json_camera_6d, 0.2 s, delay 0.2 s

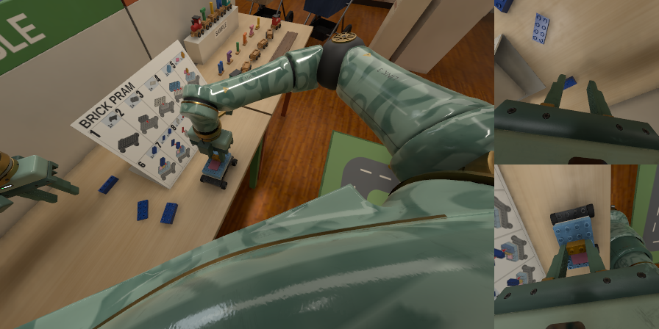R -98 -26 533, 0 48 88, 94 29 -16, 31. L -470 75 418, 0 48 88, -90 38 -21, 39. Base. Camera 555, 0 -48 -88
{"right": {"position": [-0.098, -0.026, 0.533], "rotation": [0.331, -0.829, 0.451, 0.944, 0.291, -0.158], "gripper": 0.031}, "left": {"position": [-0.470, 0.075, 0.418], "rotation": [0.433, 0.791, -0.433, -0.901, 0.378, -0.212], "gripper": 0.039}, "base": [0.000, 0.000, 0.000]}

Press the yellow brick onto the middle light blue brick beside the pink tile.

{"right": {"position": [-0.099, -0.023, 0.539], "rotation": [0.331, -0.828, 0.452, 0.944, 0.290, -0.160], "gripper": 0.000}, "left": {"position": [-0.470, 0.075, 0.418], "rotation": [0.431, 0.791, -0.434, -0.902, 0.377, -0.209], "gripper": 0.039}, "base": [0.000, 0.000, 0.000]}
